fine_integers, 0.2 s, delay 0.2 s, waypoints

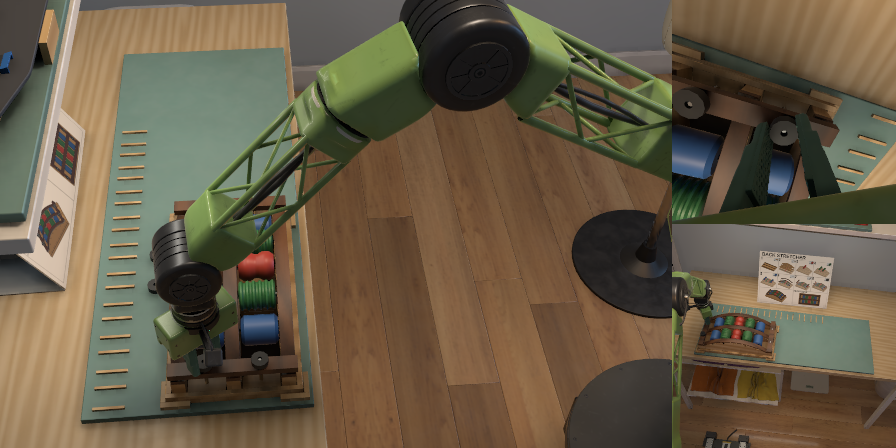R 930 311 858, 0 0 -100, 70 72 0, 26. Base. Camera 647 1050 2001, 8 -68 -73, -99 -13 1
93011,31147,85836,-11839,-29065,-8,2555,0,0,0

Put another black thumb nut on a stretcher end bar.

93235,30975,85636,-20690,-23625,23,1547,9,8,4
